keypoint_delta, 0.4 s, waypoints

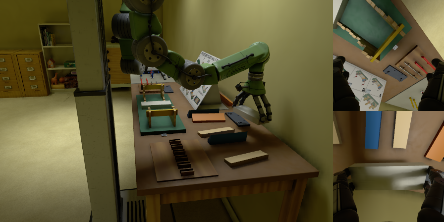R 365 386 937, 1 100 -1, -40 1 92, 126, tips 18 -86 139, 18 87 138, -18 87 139, -18 -87 138. L -68 331 1403, 4 98 17, -75 -8 65, 126, tips 18 96 132, 18 -96 133, -18 -96 132, -18 96 133. Base. Camera 1259, 0 37 93, 100 0 0

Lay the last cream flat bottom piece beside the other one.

R440480590544501534454498473t500507503i500490505m500488506r500512506 L501500500t500500500i500501500m500501500r500500500 B500500500
